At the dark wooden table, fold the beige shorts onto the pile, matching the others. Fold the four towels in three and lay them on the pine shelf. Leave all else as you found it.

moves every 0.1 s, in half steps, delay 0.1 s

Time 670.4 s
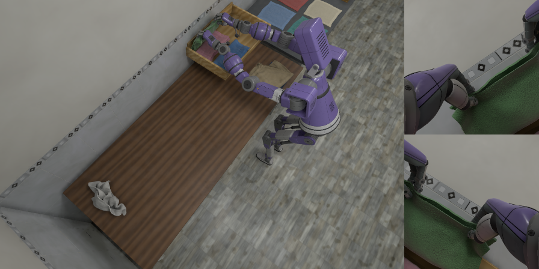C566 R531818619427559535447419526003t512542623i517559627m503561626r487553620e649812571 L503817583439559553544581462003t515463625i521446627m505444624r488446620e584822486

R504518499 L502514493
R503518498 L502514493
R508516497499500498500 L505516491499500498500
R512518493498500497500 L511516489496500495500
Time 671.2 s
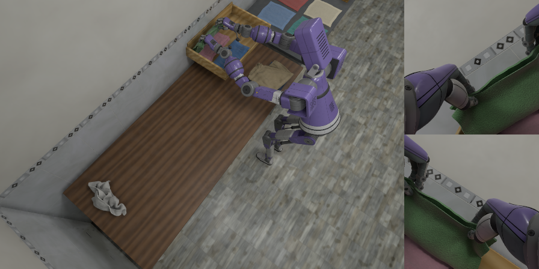C566 R534826616429562534444422527003t512542623i517559627m503560625r487553620e654817574 L507824579441562552547579459003t515463625i521446627m505445624r488446620e584830481

R517516489497500492500 L517520486495500494500
R519516488497500490500 L518520484492500493500
R519516488495500491500 L519518482491500492500
R519516488494500489500e519484518 L518518484493500491500
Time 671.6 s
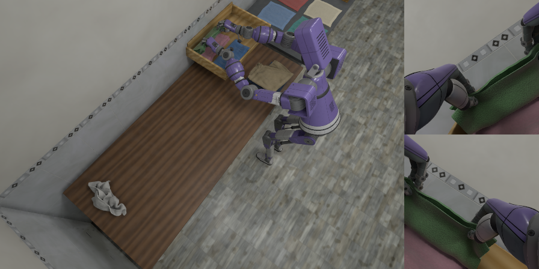C566 R537830613433567533440425529003t512542623i517559627m503560625r487553620e658817578 L511829576444566549550575456003t515463625i521446627m505445624r488446620e583834477

R518518488496500488500e519482518 L518518484493500491500e491508479
R519516488494500489500e517486515 L520518484493500491500e492508481
R519514488495500491500e516490513 L518516484492498493500e496510482
R518510488495500491500 L518514484492500493500
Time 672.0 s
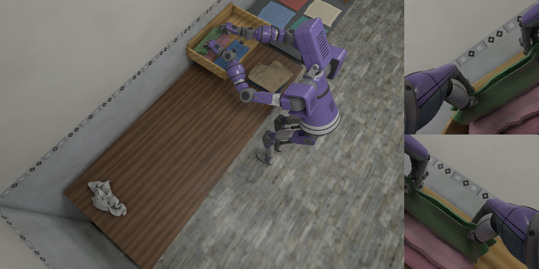C566 R542834610438573530434432532003t512542623i517559626m503560625r488553620e663814582 L516833573449573545555568452003t515463625i521446627m505445624r488446620e582837472

R520514487495502491500 L519516482494500492500
R520512487495500491500 L518512484494500492500
R520512487495500491500 L518514484492500493500
R519512488495500491500 L519512485492500493500
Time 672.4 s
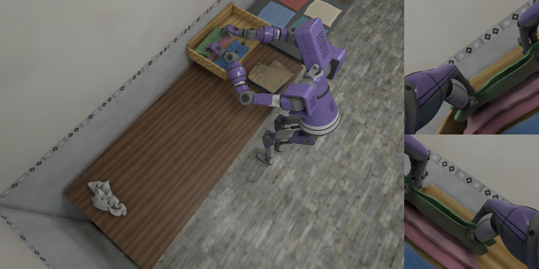C566 R546837606443578527430437534003t512541623i517559626m503560625r488553620e666813584 L520836569452577542558563449003t515464625i521446627m505445624r488446620e582839469

R519512488497500490500 L518514484494500492500
R519510488498500491500 L518512484494500492500
R512508493498500494500 L510508490
R506504498
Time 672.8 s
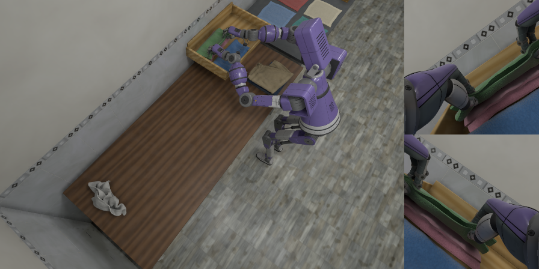C566 R549839604447581526427441535003t512541623i517558626m503560625r488553620e668812585 L524839566456581539561559447003t515464625i521446627m505445624r488446620e582840467

hold
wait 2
Rt507528486i502478491
Rt505517492i503486494m501496497r500505501 Lt502479491i499514494m499500499r500495501
Rt503494500i502505499m501508500r500513502 Lt500502498i500494499m499488501r500486502
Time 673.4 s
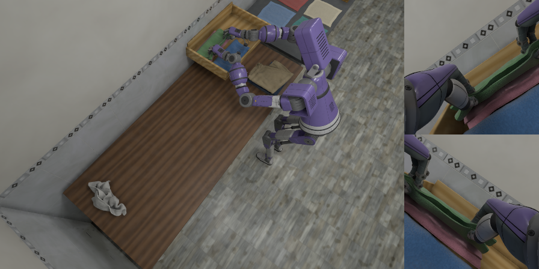C566 R550840603448582525426443536003t514541624i521559627m503560625r488553620e668812585 L524839566457582538561558446003t515464625i521446627m505445624r488446620e582840467

Rt501478501i499516499m501513500r500518501 Lt500518500i500482500m499484501r500482502
Rt501475501i499516499m500515501 Lt500521500i499479498m500485501
Rt500479500i500515499m500511500r500510500 Lt500520500i499481498m500488501r500490500
Rt500492500i500506500m500505500r500507500 Lt500507500i500492499r500494500
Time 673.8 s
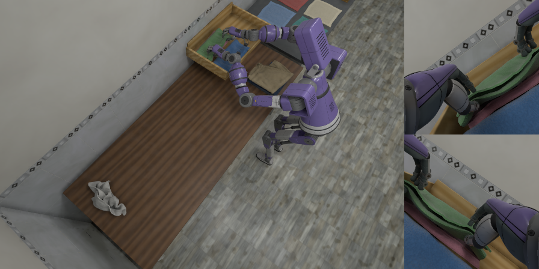C566 R550840604449582525426443536032t515524625i521571626m504571625r487570621e668812585 L524839566456582538562558446031t515476624i521431626m504430625r488429622e582840467

Rt500499500i500501500 Lm500497500
Li500502501
Lt500498500i500501500
R500498500 Lt500499500i500501500
L500498500
